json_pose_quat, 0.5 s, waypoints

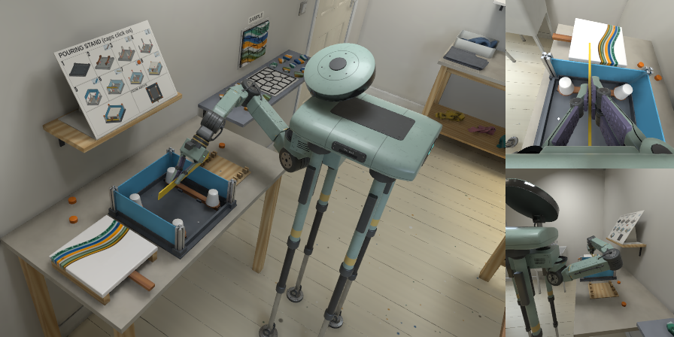R 498 428 1035, 8 71 -70, 99 4 15, 3. Base. Camera -290 1376 2085, 36 -70 -62, -84 -53 11
{"arm": {"position": [0.498, 0.428, 1.035], "rotation": [0.227, -0.617, -0.685, -0.315], "gripper": 0.003}, "base": [0.000, 0.000, 0.000]}

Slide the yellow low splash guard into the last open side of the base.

{"arm": {"position": [0.384, 0.442, 1.005], "rotation": [0.273, -0.655, -0.651, -0.269], "gripper": 0.000}}
